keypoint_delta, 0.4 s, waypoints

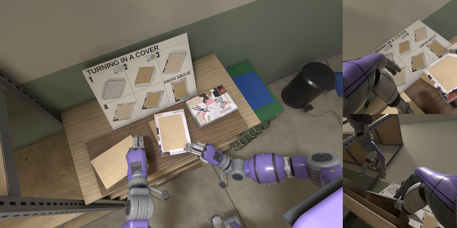R 65 855 213, -85 33 41, -30 -94 14, 0, tips 15 39 123, 23 52 125, 6 52 125, -10 43 55. L -116 786 185, -10 85 52, 16 53 -83, 92, tips 15 7 125, 23 -100 126, 7 -100 125, -10 -40 66. Base. Camera 900, 0 92 40, 100 0 0

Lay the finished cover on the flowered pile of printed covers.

R505462500490471504495470502t505529485i497486494m499485491r500500500 L500500500501502496499497504t500499500i500500500m500500500r500500500
